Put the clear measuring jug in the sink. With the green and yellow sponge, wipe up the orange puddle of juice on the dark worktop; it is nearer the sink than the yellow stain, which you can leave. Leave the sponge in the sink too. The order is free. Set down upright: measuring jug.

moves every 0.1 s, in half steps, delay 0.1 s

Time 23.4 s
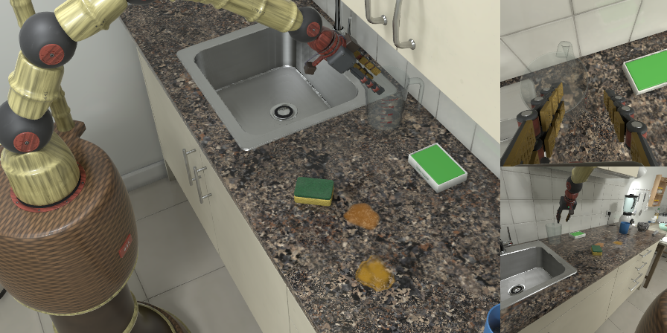C545 R551783602562577516518505402052e423675561

R508510501
R518524502
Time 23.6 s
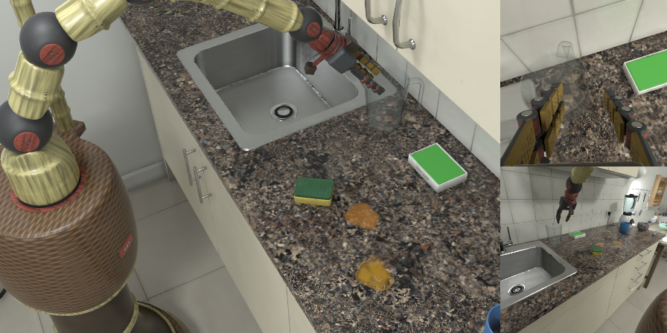C545 R552784603562577516518505402052e423675561

R534542505
R544552508
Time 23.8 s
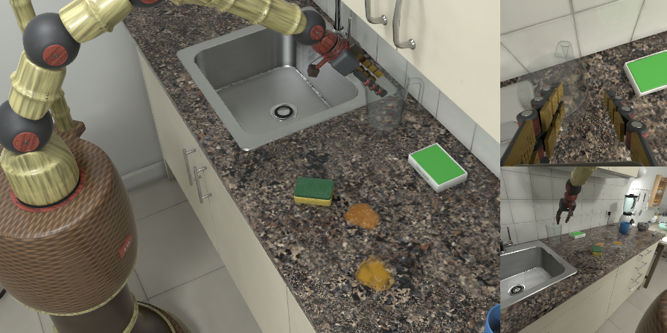C545 R554787603562577515518505402052e425677562

R547558509
R544552508501500498460
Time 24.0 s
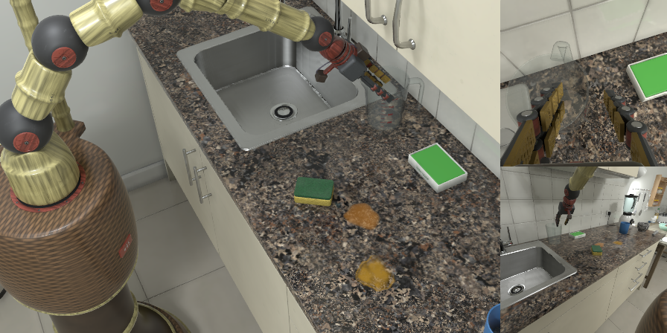C545 R559793604562577515518505402052e430683563

R534538505501500498460
R520524502499500497460
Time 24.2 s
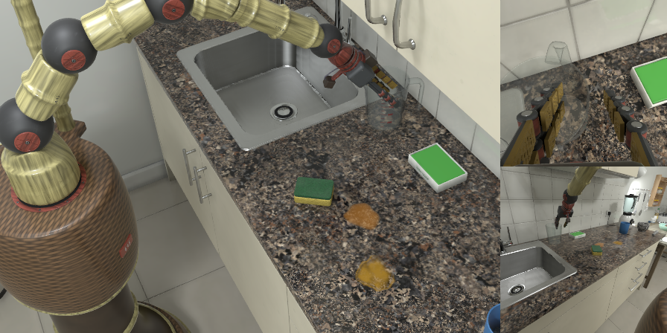C545 R563798605562577515518505402052e434689564

R506508500
hold
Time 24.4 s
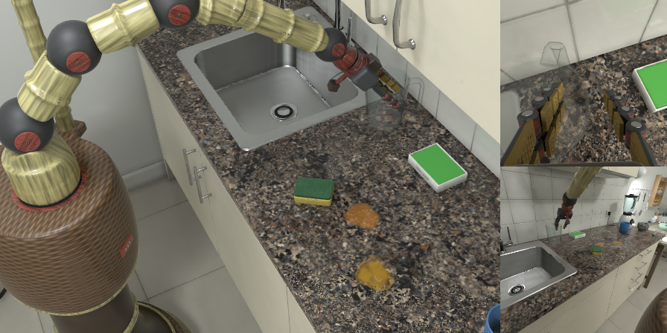C545 R566801606562577515518505402049e437693565

R496494499501498498460
R496496499500500500462
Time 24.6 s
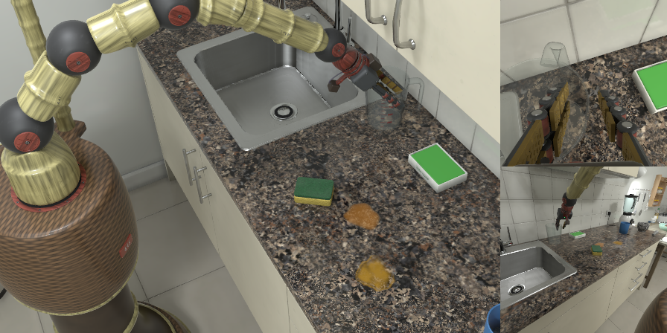C545 R566801606563576515518505402034e437693565

R498498499500500500500
hold
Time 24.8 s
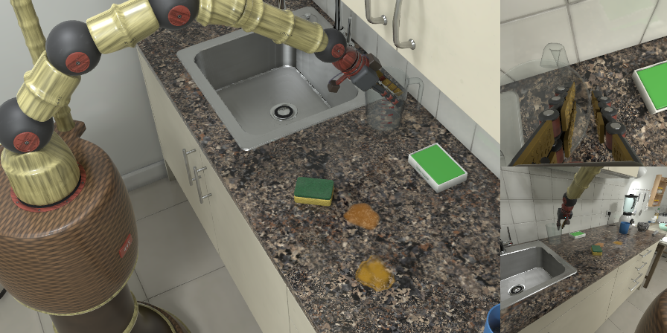C545 R566801606563577515518505402016e437693565

hold
R496496499
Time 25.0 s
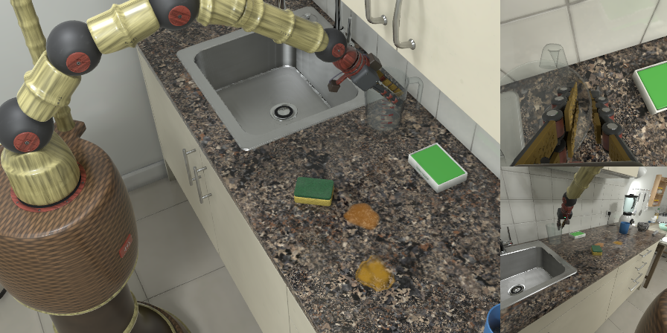C545 R566801606563577515518505402015e437694565

R494482500
R488464504
